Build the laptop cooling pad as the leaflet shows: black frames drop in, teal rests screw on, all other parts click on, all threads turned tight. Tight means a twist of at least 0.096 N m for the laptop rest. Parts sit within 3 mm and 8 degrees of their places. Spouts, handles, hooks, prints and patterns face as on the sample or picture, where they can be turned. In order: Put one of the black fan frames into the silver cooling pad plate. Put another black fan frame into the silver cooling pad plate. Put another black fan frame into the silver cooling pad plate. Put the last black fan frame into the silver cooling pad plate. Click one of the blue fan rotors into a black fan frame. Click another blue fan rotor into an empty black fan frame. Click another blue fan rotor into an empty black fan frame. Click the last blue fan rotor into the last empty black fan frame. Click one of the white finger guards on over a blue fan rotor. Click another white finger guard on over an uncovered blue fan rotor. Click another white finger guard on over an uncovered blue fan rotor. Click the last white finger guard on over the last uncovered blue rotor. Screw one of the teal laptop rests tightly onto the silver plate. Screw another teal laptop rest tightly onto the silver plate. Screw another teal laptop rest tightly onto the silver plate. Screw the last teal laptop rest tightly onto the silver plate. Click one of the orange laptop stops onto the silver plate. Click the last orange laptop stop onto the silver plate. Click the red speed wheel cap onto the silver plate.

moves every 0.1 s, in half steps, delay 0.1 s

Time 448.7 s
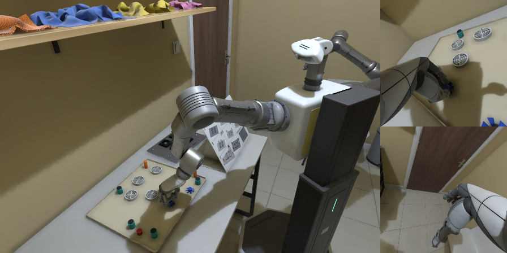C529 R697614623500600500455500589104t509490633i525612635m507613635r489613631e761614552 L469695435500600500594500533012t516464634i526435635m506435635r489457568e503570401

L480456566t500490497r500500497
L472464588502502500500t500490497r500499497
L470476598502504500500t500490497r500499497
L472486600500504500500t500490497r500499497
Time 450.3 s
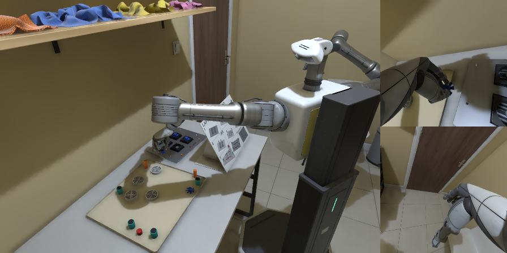C529 R697614623500600500455500589104t509490633i525612635m507613635r489613631e761615552 L453684518501600500597500523012t516464634i526435635m506436635r489453560e473592448

L500502604502504500500t498490497
L502506602502504500500t498490497
L502510590t498490497
L502512576502502502500t498490497
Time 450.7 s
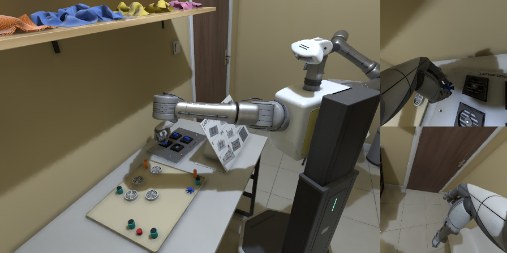C529 R697614623500600500455500589104t509490633i525612635m507613635r489613631e761615552 L453685541501600499598499520012t516464634i526435635m506436635r489453560e471598467

L502516558t498490497
L504518540t498490497
L502518520t498490497
L500516506t498490497
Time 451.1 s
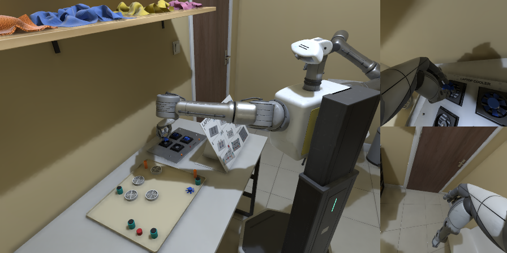C529 R697614623500600500455500589104t509490633i525612635m507613635r489613631e762615552 L454688555500600499598500519012t516464634i526435635m506436635r489453560e472603480

L500510500t498490497
L500504498t498490497
Lt497490497
Lt497490497
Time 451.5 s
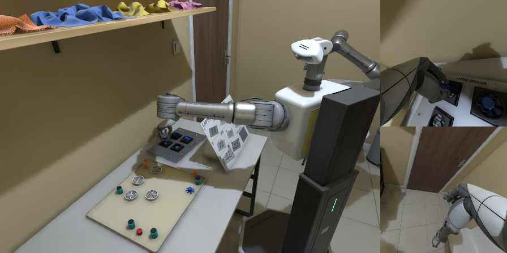C529 R697614623500600500455500589104t509490633i525612635m507613635r489613631e762615552 L454691556500600500598500519012t516464634i526435635m506436635r489453560e472605482

Lt497490497
L500500498t497490497
Lt497490497
Lt497490497
L500500498t497490497
L500502498t497490497
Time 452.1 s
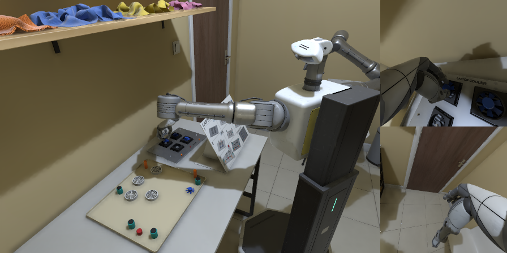C529 R697614623500600500455500589104t509490633i525612635m507613635r489613631e762615552 L454691556500600500598500519012t516464634i526435635m506436635r489453560e472605482

L500506498t497490497
L500508498t497490497
L500508498t496490497
L500508498t496490497
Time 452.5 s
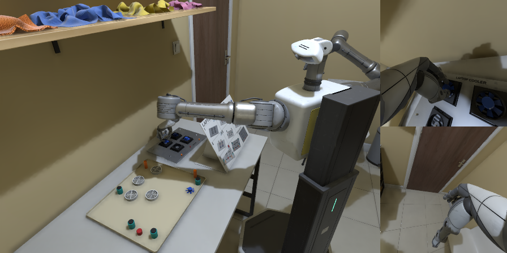C529 R697614623500600500455500589104t509490633i525612635m507613635r489613631e762615552 L454693556500600500598500519012t516464634i526435635m506436635r489453560e472606482

L500506498t496490497
L500504498t496490497
L500506498t496490497
Lt496490497
L500506498t496490497
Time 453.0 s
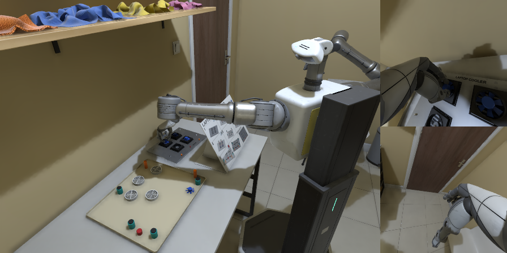C529 R697614623500600500455500589104t509490633i525612635m507613635r489613631e762615552 L454694556500600500598500519012t516464634i525435635m506436635r489453560e472606482

Lt496490497
Lt496490497
Lt496490497
Lt495490497
Lt498495499i500502500m500503499
Lt500499500i500501500m500501500
Lt500501500i500499500m500499500
hold
Lt500501500i500498500m500498500
Lt500501500i500498500m500498500
L500502498t499505500i500493500m500493500
L500494498t499507500i500492500m500492500r500502505
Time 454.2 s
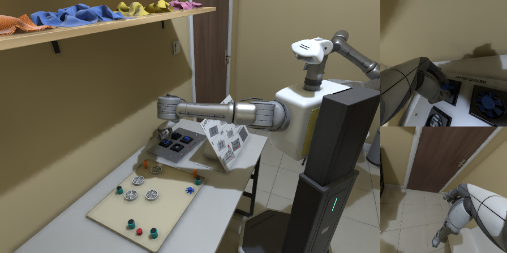C529 R697614623500600500455500589104t509490633i525612635m507613635r489613631e761615552 L454694556500600500598500519015t516466634i526434635m506434635r489453560e472606483

L500488498i500492500r500503507
L500484496t500503500i500498500m500498500r500502508
L500488496t500499500i500501500m500501500r500501506
hold
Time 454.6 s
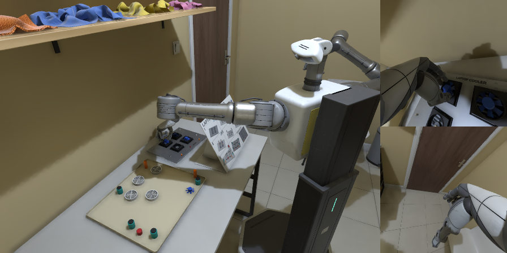C529 R697614623500600500455500589104t509490633i525612635m507613635r489613631e761615552 L454692556500600500598500519029t515472634i526426635m506427635r489456567e472605482

L500498498r500501502
Lr500500501
Lr500500501
Lt500497500i500502500m500503500
Lt501496500i500504500m500504500
Lt501496500m500504500
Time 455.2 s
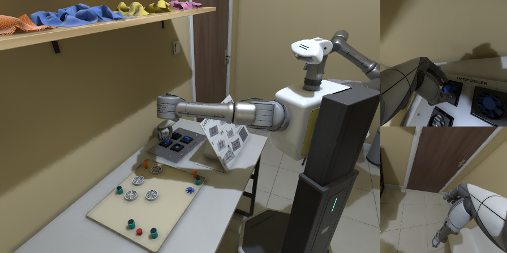C529 R697614623500600500455500589104t509490633i525612635m507613635r489613631e762615552 L454692556500600500598500519025t515470634i526428635m506429635r489456571e472605482

Lt501496500i500504500m500504500
Li500504500m500504500
Lt500497500i500504500m500504500
Lt501497500i500504500m500504500
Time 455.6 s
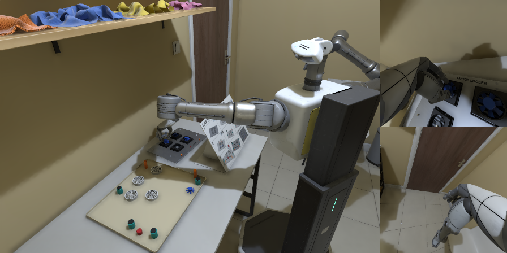C529 R697614623500600500455500589104t509490633i525612635m507613635r489613631e762615552 L454692556500600500598500519015t516465634i526433635m506434635r489456571e472605482

Lt501497500i500504500m500504500
L500500498t501496500i500504500
L500506498t500494498i499503499m500502499
L500510498t500494498r500500499
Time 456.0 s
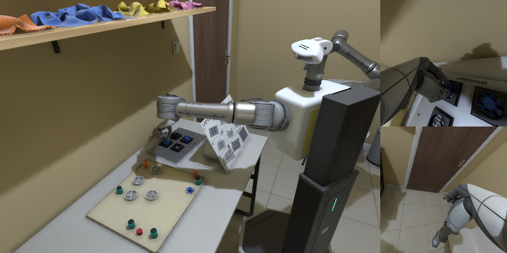C529 R697614623500600500455500589104t509490633i525612635m507613635r489613631e762615552 L454692556500600500598500519008t516463634i526437635m506438635r489456571e472605482

L500514498t501492498i499503499m500503499r500500498
L500520498t500493498
L500526498t500493498r500500498
L498530498t501493498
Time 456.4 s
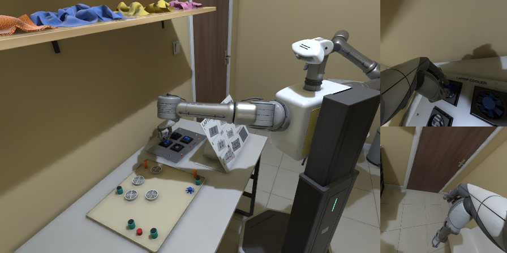C529 R697614623500600500455500589104t509490633i525612635m507613635r489613631e761615552 L454692556500600500598500519008t517462634i526437635m506438635r489456569e472606482

L498534498
L500536498
L500538496t501492498
Lt501492499
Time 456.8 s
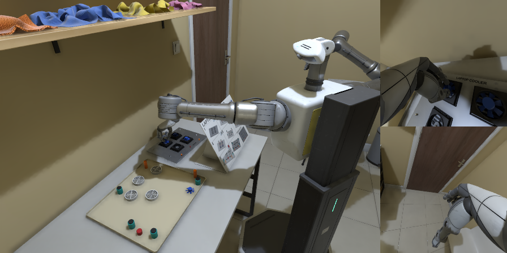C529 R698615623500600500455500589104t509490633i525612635m507613635r489613631e761614552 L454693556499600501598501519009t516463634i526437635m506439635r489456568e472606482

L498534498t501491498i499506498m500504499
Lt501489498
Lt501487497i499507498m500505498r500500499
Lt501486496
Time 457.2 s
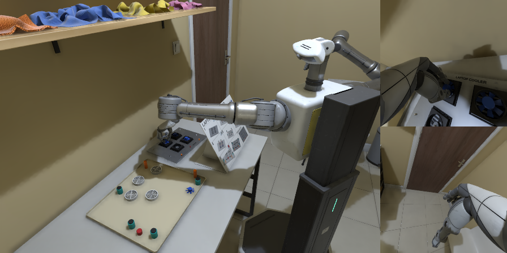C529 R698614623500600500455500589104t509490633i525612635m507613635r489613631e761614552 L454694556500600501598500519011t516464634i526436635m506439635r489456568e472607483

L500522498t501493498i499503499m500503499
L500508498t500501500i499500500m500500501r500500501
L498500498i500499500m500499500r500500501
L500498498t500501500
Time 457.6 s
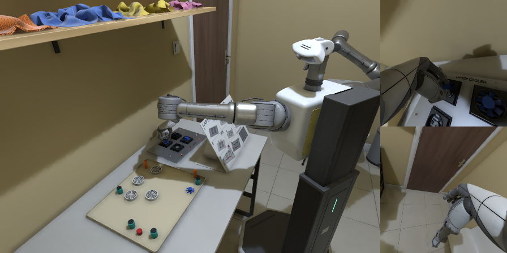C529 R697615623500600500455500589104t509490633i525612635m507613635r489613631e761614552 L454694556500600500598500519012t516465634i526436636m506438635r489456568e472607482

L502496498i500499500m500498500
L502492498t500501500i500499500
L500488498t499505500i500495500m500494500
L500484498t499507500i499491500m500489500r500500501
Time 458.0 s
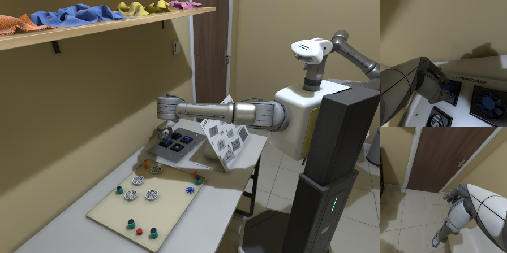C529 R697614623500600500455500589104t509490633i525612635m507613635r489613631e761615552 L454693556500600500598500519015t516467634i526434636m506436635r489456568e472606482

L500486496t499505500i499493500m501492500r500500502
L500488496t500501500i499497500r500500502
L500492498r500500502
hold
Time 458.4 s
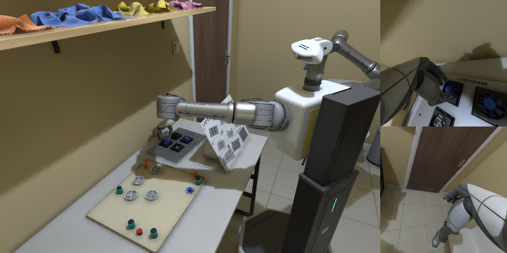C529 R697614623500600500455500589104t509490633i525612635m507613635r489613631e761615552 L453690556500600500598500519029t515472634i525427636m507427635r489456570e472604481

hold
L500504500
L498508500
L498512500
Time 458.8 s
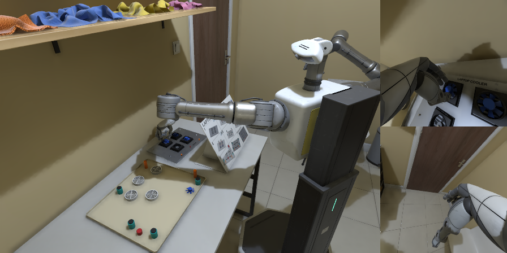C529 R697614623500600500455500589104t509490633i525612635m507613635r489613631e762615552 L453690556500600500598500519028t515471634i525427636m507427635r489456571e472604481

L500512500
L500510498
L500506498
L500504498
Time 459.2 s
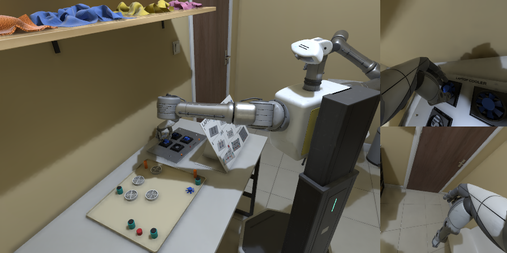C529 R697614623500600500455500589104t509490633i525612635m507613635r489613631e762615552 L453693557500600500598500519028t515471634i525427636m507427635r489456571e472606482

L500502498
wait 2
Lt500498500i500502500m500501501
Lt501495500i500506500m500504501
Lt501495500m500508500
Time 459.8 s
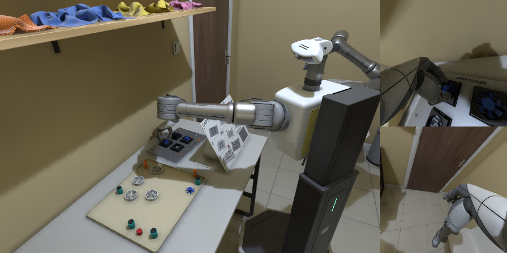C529 R697614623500600500455500589104t509490633i525612635m507613635r489613631e762615552 L453693557500600500598500519026t515470634i525428636m507428635r489456571e472606482

Lt501495500i500506500m500506500
Lt501495500i500506500m500506500
hold
Lt500497499i500502499m500502499
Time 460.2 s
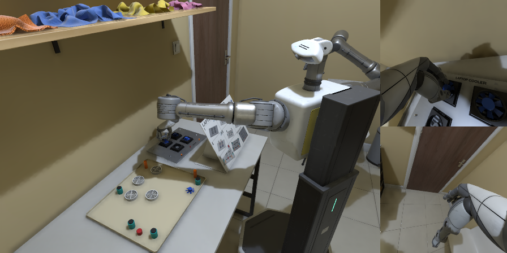C529 R697614623500600500455500589104t509490633i525612635m507613635r489613631e762615552 L453693557500600500598500519015t516466635i526435636m507435636r489456571e472606482

Lt501493497i499503498m500503498r500500498
Lt501488496i499505498m500504497r500500497
L500498498t501489497i499505498r500500497
L500496498t501489497i499506498m499504498r500500497
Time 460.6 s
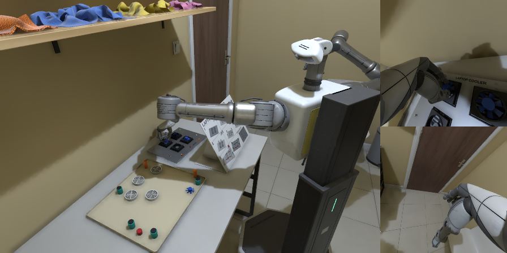C529 R697614623500600500455500589104t509490633i525612635m507613635r489613631e762615552 L453693557500600500598500519013t516464634i526435635m507436635r489456569e472606482

L502494496t501490497r500500497
L502494496t501490497r500500497
L502494494t501490497r500500497
L502496492t500490497r500499497
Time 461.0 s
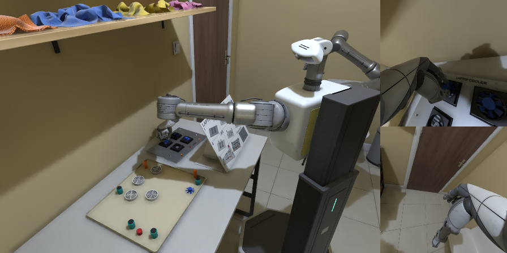C529 R697614623500600500455500589104t509490633i525612635m507613635r489613631e762615552 L453693556500600500598500519012t516464634i526435635m506436635r489456565e472606482

L502498494t500490497r500499497
Lt500490497r500499497
Lt500490497
Lt500490497r500499498
Lt500490497
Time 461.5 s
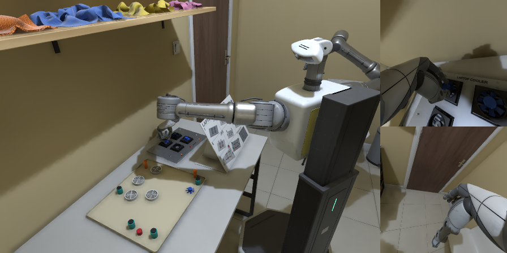C529 R697614623500600500455500589104t509490633i525612635m507613635r489613631e762615552 L454692556500600500598500519012t516464634i526435635m506436635r489455561e472606481

L502500498t500490497r499498499
L502502498t500490497
L502504498t500490497i499507498
L502504498t500490497e502496510
L500504498t500490497e502496510
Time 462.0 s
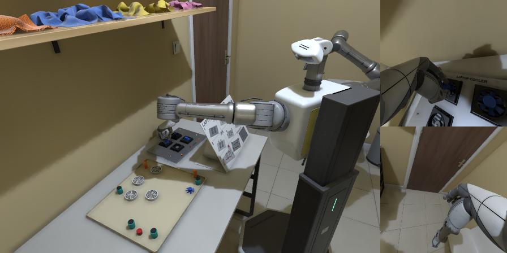C529 R697614623500600500455500589104t509490633i525612635m507613635r489613631e762615552 L454693556500600500598500519012t516464634i526435635m506436635r489453560e472606482

L500506498t500490497e500506508
L500506498t500490497
L500504498t499490497
Lt499490497m501503499
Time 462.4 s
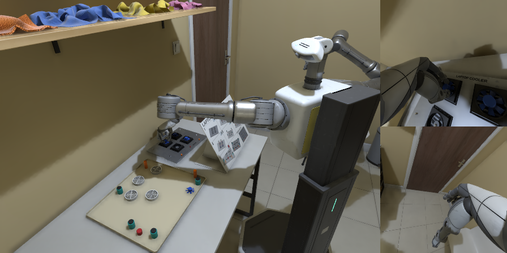C529 R697614623500600500455500589104t509490633i525612635m507613635r489613631e762614551 L454694556500600500598500519012t516464634i526435635m506436635r488453560e472605482

Lt499490497
Lt499490497
Lt499490497
Lt499493498i499505498m500503499
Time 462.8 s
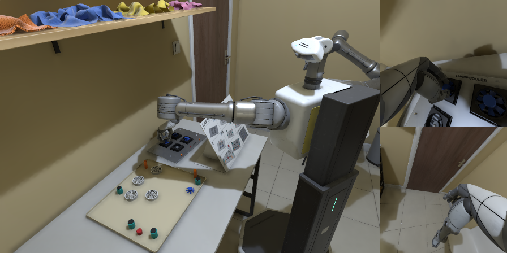C529 R697614623500600500455500589104t509490633i525612635m507613635r489613631e762614551 L454695556500600500598500519012t516464634i526435635m507436635r488453560e472606482

Lt500497500i500502500m500501500
Lt500501500i500499500m500499500
hold
Li500499500m500499500
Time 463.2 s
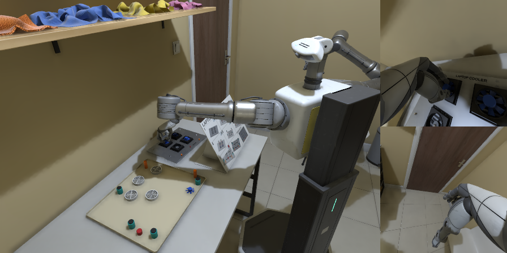C529 R697614623500600500455500589104t509490633i525612635m507613635r489613631e762614551 L454695556500600500598500519014t516465634i526434636m507436635r488453560e472606482

Lt500501500i500499500m500499500
Lt500503500i500497500m500497500
L500492498t499505500i499494500m500493500r500502503
L498486500t499506500i499495500m500492500r500501505
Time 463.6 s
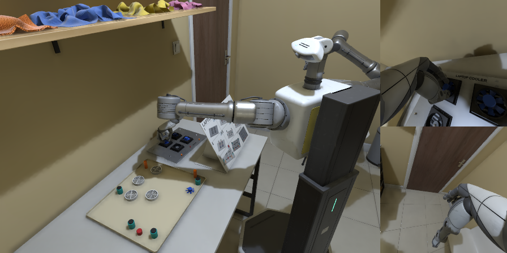C529 R697614623500600500455500589104t509490633i525612635m507613635r489613631e762614551 L454695556500600500598500519016t516466634i526432636m507434635r488453560e472606482

L498484502i500498500m500496500r500501507
L498484502t500501500r501501506
Lr501501505
Lr501502504
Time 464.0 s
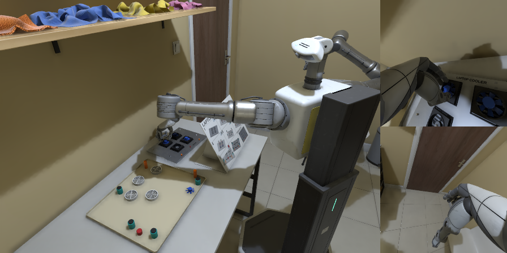C529 R697614623500600500455500589104t509490633i525612635m507613635r489613631e762614551 L454692556500600500598500519027t515471634i526428636m507427635r489455567e472605482

Lr500501503
hold
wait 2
L500498498500498500500t500497500i499505499m500503500
Lt501496500i499506499m500504500
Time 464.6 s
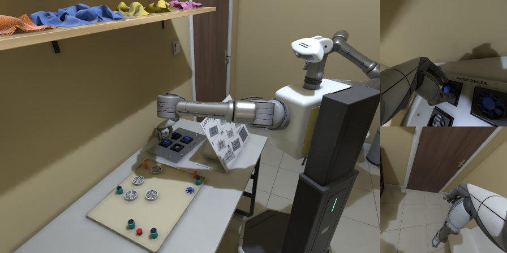C529 R697614623500600500455500589104t509490633i525612635m507613635r489613631e762614551 L454692556500600500598500519026t515471634i526429636m507428635r489456571e472604482

Li500506500m500505500
Lt501497500i500504500m500505500
Lt500497500i500504500m500505500
Lt500497500i500504500m500505500
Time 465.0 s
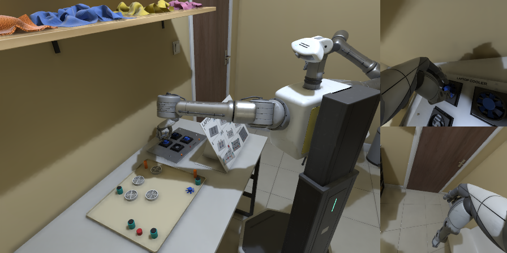C529 R697614623500600500455500589104t509490633i525612635m507613635r489613631e762614551 L454691556500600500598500520017t516467634i526435635m507433635r489456571e472604482

Lt500497500i500503500m500505500
Lt500497500
L500504498t501497500i500501500
L500508498t501497500
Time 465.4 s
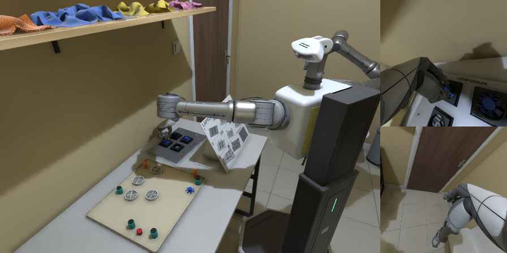C529 R697614623500600500455500589104t509490633i525612635m507613635r489613631e762614551 L454691556500600500598500520008t516463634i526439635m507439635r489456571e472604482

L500510498t500493498i499504499m499504499r500500499
L500514498t502482494i498510497m499508497r500500497
L502520498t502478491i498512495m499510495
L500524496t501482493i499508497m499507497r500500497
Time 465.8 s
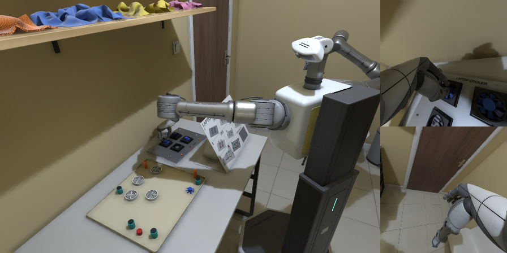C529 R697614623500600500455500589104t509490633i525612635m507613635r489613631e762614551 L453693556500600500598500520000t517458633i525443634m506444633r489456570e472605483

L498528496t501486494i498508496m500503499r500500497
L496530496t500490496i498507497m500501500r500500497
L496530496t500493498i498506498m500499501r500500497
Lt500495498i498505498m500498501r500499497
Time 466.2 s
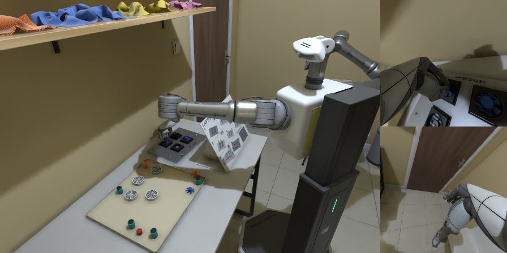C529 R698615623500600500455500589104t509490633i525612635m507613635r489613631e762614551 L454693557500600501598500520000t518455632i526441635m506448631r489456566e473606483

L496532496t500496499r500499497
Lt499496499i498504499r500499497
Lt500493498i498505498m500499501
Lt501487495i498509497m500502500r500499498
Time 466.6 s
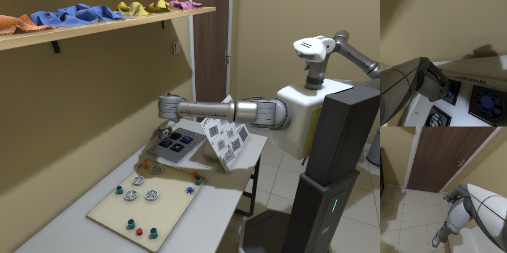C529 R698614623500600500455500589104t509490633i525612635m507613635r489613631e762614551 L454693557500600501598500520000t518455631i526441635m506448631r489455562e473606483

L496528494t501487495
L496510494t500493498i498503498m500496501r500500502
L496490490t498506501i500493500m501487503r500501506
L490476470498498500500t497515503i500487501m501480504
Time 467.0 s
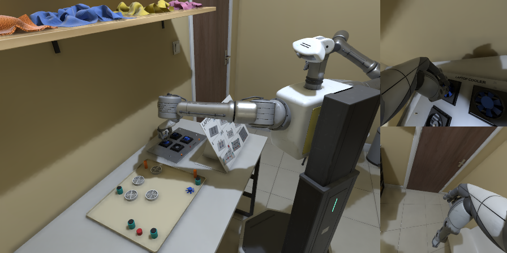C529 R697615623500600500455500589104t509490633i525612635m507613635r489613631e762614551 L454693556500600500598500520000t518455632i526441635m506447631r489455562e472606483

L486466442500494500500t497517502i501486501m501483503r500501506
L486470416500484500500t498512502i500491501r500501506
L486482402500474500500
L486492398500470500500
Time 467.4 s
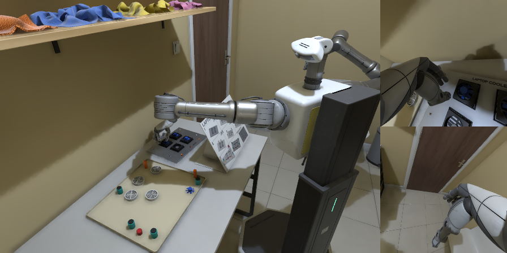C529 R697614623500600500455500589104t509490633i525612635m507613635r489613631e762614551 L451688543500600500596500528027t515471634i526428635m507428635r489456570e471601473

L490496398500466500500
L498498404498464500500
L504498408498464498500
L508498414500464498500
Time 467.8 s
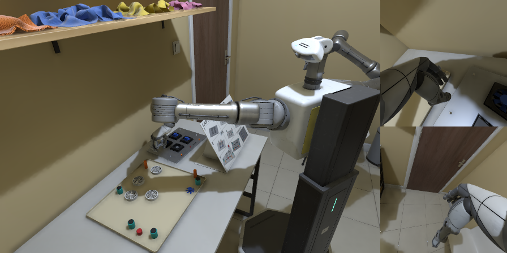C529 R697614623500600500455500589104t509490633i525612635m507613635r489613631e762614551 L449687522500600500586500551028t515472635i526427636m507427635r489456572e471597459

L512498418500464500500
L516500424498464500500
L520500426498464498500
L524500428498464498500
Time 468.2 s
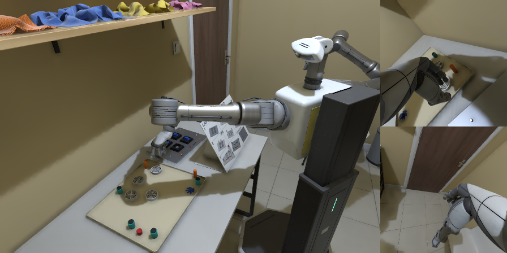C529 R697614623500600500455500589104t509490633i525612635m507613635r489613631e762614551 L452686504499600501569500572028t515472635i526427636m507427635r489456572e472595449

L528500428498464500500
L532500430500464500500
L538500432500464498500
L542500432498464498500
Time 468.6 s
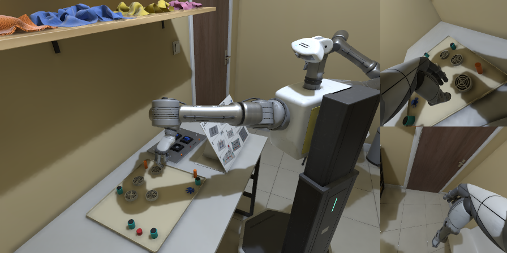C529 R697614623500600500455500589104t509490633i525612635m507613635r489613631e762614551 L458686489499600501547500588028t515472635i526427636m507427635r489456572e474592440

L548502432498464498500
L556502430500464498500
L562502428500464498500
L570504430500464498500
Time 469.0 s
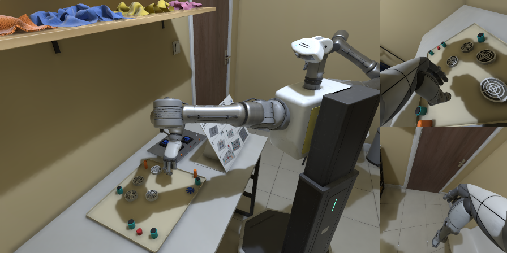C529 R697614623500600500455500589104t509490633i525612635m507613635r489613631e762614551 L469687474499600500522500598028t515472635i526427636m507427635r489456572e477589432

L574508432498468498500
L572512440498474498500
L564514450500478498500
L550518462500486498500
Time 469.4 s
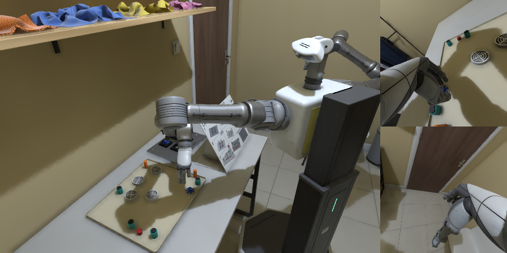C529 R697614623500600500455500589104t509490633i525612635m507613635r489613631e762614551 L484689460499600500500500600028t515472635i526427636m507427635r489456572e481585425

L536520476500494498500
L520518486
L510514492
L504510498500500500500
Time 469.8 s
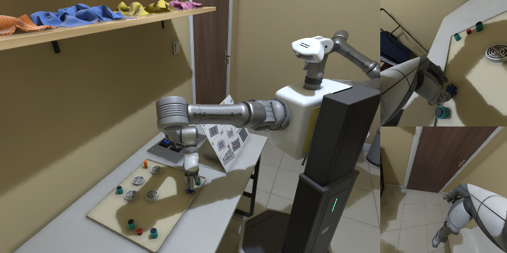C529 R697614623500600500455500589104t509490633i525612635m507613635r489613631e762614551 L491693456500600500495500600028t515472635i526427636m507427635r489456572e482585423

L502506498
L500502498
hold
hold
L500506498
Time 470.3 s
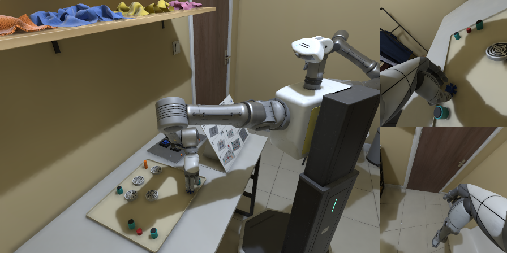C529 R697614623500600500455500589104t509490633i525612635m507613635r489613631e762614551 L491694456500600500495500600028t515472635i526427636m507427635r489456572e481586424

L498514498
L498516498
L498514498
L500510498
